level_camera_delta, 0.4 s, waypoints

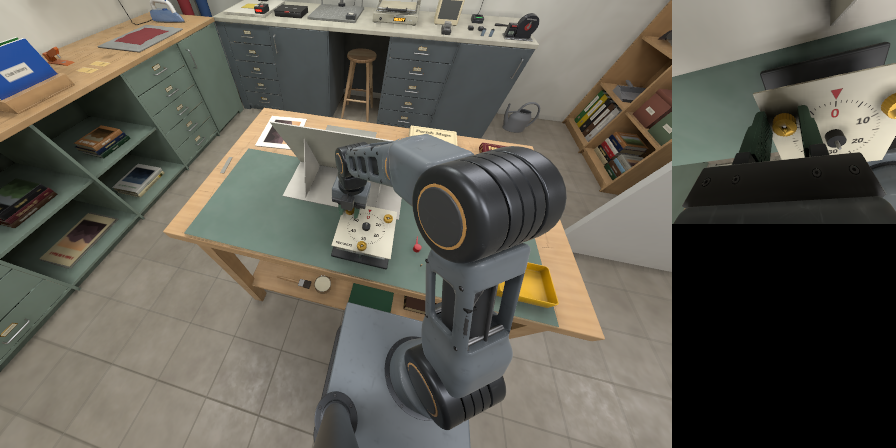R 42 533 416, 1 100 0, 96 0 -29, 34. Camera 630, 0 83 56, 100 0 0

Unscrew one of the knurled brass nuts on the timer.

R500500500501595500500
